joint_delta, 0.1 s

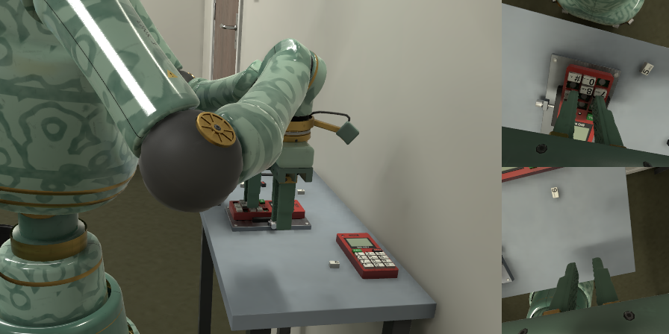R joints 40 46 -53 125 100 -128 108, 356 -208 880, 1 -1 -100, 1 -100 1, 20. L joints 38 10 -62 102 84 -136 -60, 356 13 822, 1 0 -100, -2 100 0, 20. Torso joints 349. Base. Camera 160 -924 1196, 19 93 -31, 98 -18 6

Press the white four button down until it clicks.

R502500501498503499499500 L489500502489475522475499 T499 B500500500
